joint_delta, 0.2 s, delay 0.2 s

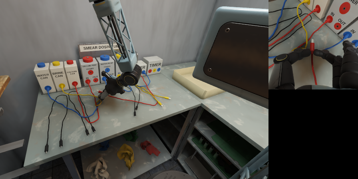R joints -21 80 -17 114 -13 -61 96, 703 84 858, 69 22 -69, 45 -88 16, 7, tips 0 -19 158, 30 103 173, 0 11 161, -30 98 175. Torso joints 801. Camera 119 391 1332, 59 -58 -56, -67 -74 7

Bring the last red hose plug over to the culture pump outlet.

R452485513407791709503493t500514492i500502498m500479486r500498501 T502
